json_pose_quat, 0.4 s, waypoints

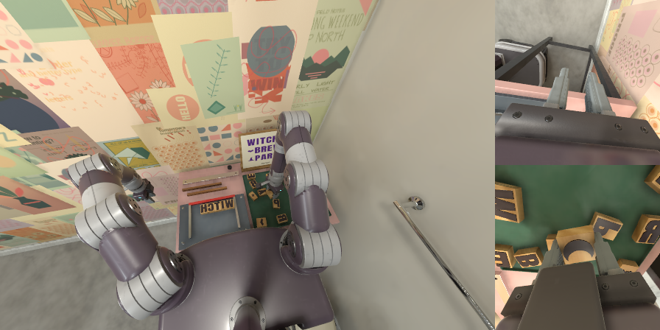R 384 -229 69, 0 0 -100, -95 -32 0, 49. L 473 410 85, 0 0 -100, 100 1 0, 28. Base. Head -12 54. Camera 15 -14 899, 57 -12 -81, -20 -98 0
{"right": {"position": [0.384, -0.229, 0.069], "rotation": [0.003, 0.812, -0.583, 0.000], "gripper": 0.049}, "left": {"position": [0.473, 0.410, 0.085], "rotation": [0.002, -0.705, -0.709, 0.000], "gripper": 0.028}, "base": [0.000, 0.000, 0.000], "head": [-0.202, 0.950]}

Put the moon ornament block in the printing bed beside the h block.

{"right": {"position": [0.380, -0.085, 0.068], "rotation": [0.001, 0.780, -0.625, 0.001], "gripper": 0.039}}
